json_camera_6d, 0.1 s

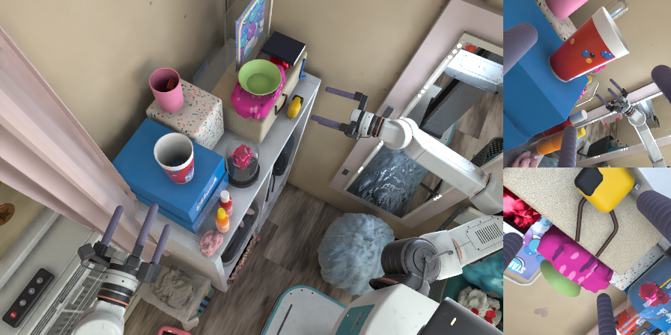R 222 -182 1166, -88 -34 34, 15 47 87, 116. L -232 108 814, 23 -84 49, 45 -35 -82, 116. Camera 1094, 4 -39 -92
{"right": {"position": [0.222, -0.182, 1.166], "rotation": [0.453, -0.814, 0.363, 0.151, 0.472, 0.869], "gripper": 0.116}, "left": {"position": [-0.232, 0.108, 0.814], "rotation": [-0.862, -0.410, -0.299, 0.451, -0.349, -0.821], "gripper": 0.116}}

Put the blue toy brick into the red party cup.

{"right": {"position": [0.236, -0.175, 1.151], "rotation": [0.449, -0.816, 0.365, 0.150, 0.471, 0.869], "gripper": 0.116}, "left": {"position": [-0.231, 0.109, 0.814], "rotation": [-0.862, -0.409, -0.300, 0.451, -0.348, -0.822], "gripper": 0.116}}
